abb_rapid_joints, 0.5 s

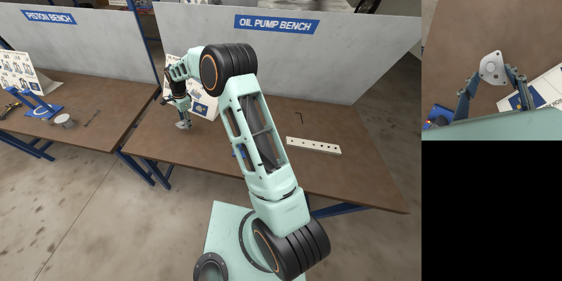R joints -36 51 11 72 -10 58 89, 488 409 85, 0 0 -100, 66 75 0, 69. Torso joints 395. Base. Camera -10 151 671, 56 13 -82, 22 -98 0
MoveAbsJ [-35.7,51.0,10.5,71.6,-9.6,58.2,88.8], vmax, fine, tool0;
g_MoveTo 68.8;
Set_torso [395.5];
Set_base [0.0,0.0,0.0];

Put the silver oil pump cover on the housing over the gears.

MoveAbsJ [-14.3,37.6,23.3,95.8,-17.9,51.0,39.3], vmax, fine, tool0;
g_MoveTo 59.5;
Set_base [0.0,0.1,0.0];
